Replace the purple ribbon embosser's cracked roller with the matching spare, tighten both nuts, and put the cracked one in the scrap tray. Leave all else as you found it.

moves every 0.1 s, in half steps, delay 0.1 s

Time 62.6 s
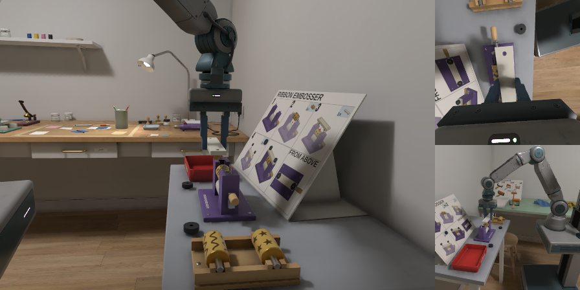C511 R499535412500600500401500486031e436434363

R442584491
R472602495
R491600497
R499584499
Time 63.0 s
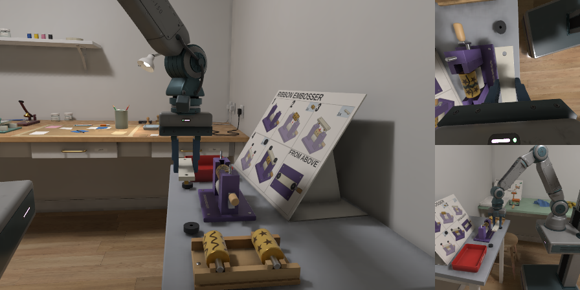C511 R484551410500600500401500487031e436434365

R500560500e537528511
R500538500
R500520500
hold
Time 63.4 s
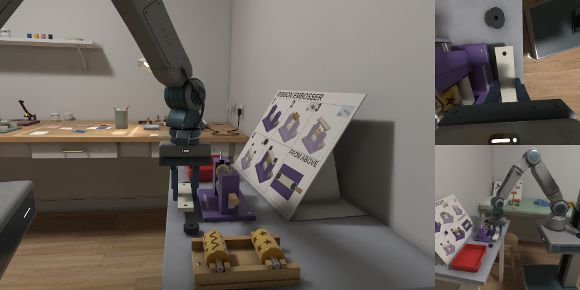C511 R484565410500600500401500487031e444440367

hold
R500500500
hold
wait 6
R500500500500500500512
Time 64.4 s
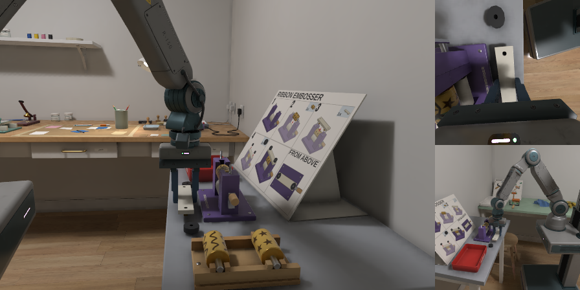C511 R484566410500600500401500487031e445440368

hold
hold
R500486500
R500464500501500499500
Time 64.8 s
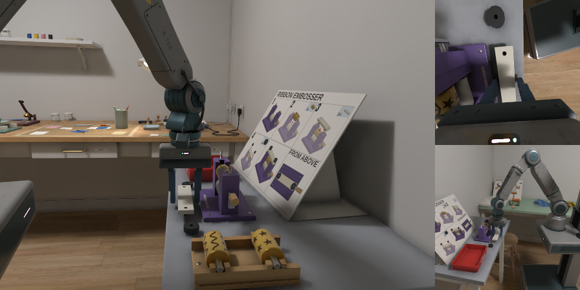C511 R484566410500600500401500487043e445440368

R504436501501500490500
R511416500502500480513
R530410504504500473500
R554418507505500469500
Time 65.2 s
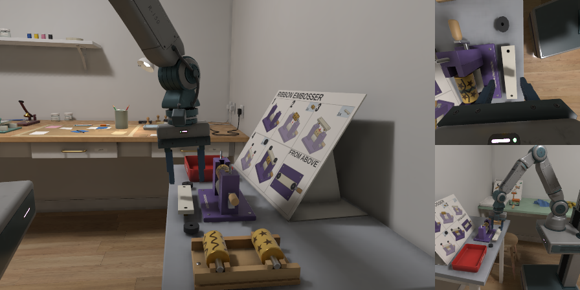C511 R485552410510600502401510486056e435434365

R575446511505500469500
R585478512504500473500
R571510510501500482500
R547532506
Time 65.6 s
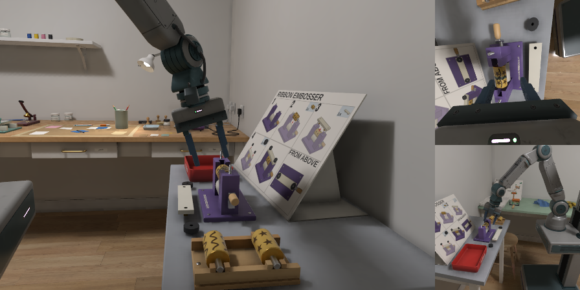C511 R498542412528596504405528487056e429431365

R524542504501500496500
R516542501
R507530501
R504514501
